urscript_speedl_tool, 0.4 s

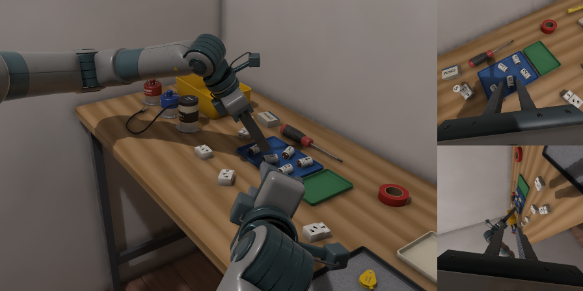R 71 407 611, 5 23 97, -39 90 -19, 33. L 104 526 962, 51 85 12, 22 0 -98, 33. Camera 1392, 0 49 87, 100 -1 0

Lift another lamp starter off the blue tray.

speedl(in_tool([0.000, 0.000, 0.000, 0.00, 0.00, 0.00]), a=5) # right
rq_move(189) # right
speedl(in_tool([-0.002, 0.001, 0.000, 0.00, 0.02, -0.02]), a=5) # left
rq_move(189) # left
